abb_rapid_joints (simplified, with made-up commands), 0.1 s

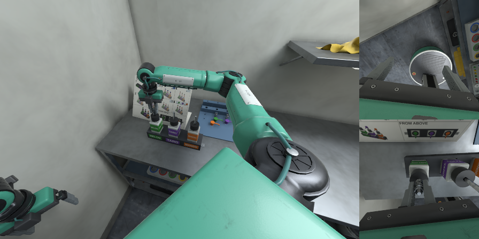R joints 84 49 -78 101 -93 98 100, 594 -265 207, 0 0 -100, -75 -66 0, 18. L joints 53 53 -59 129 73 -103 68, 437 232 119, 0 0 -100, 0 -100 0, 110. Torso joints 676. Base. Head -40 44. Camera 119 -52 630, 55 -46 -70, -64 -77 0
T_ROB_R: MoveAbsJ [83.6,49.1,-78.2,101.2,-93.0,97.5,99.9], v10, fine, tool0;
T_ROB_R: g_MoveTo 18.1;
T_ROB_L: MoveAbsJ [53.2,53.3,-59.4,128.9,73.1,-102.8,67.9], v10, fine, tool0;
T_ROB_L: g_MoveTo 110.0;
Set_torso [676.0];
Set_base [0.0,0.0,0.0];
Set_head [-39.5,44.2];

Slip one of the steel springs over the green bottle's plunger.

T_ROB_R: MoveAbsJ [83.0,49.1,-78.4,101.2,-93.5,96.9,99.9], v60, fine, tool0;
T_ROB_R: g_MoveTo 15.9;
Set_base [0.0,0.1,0.0];
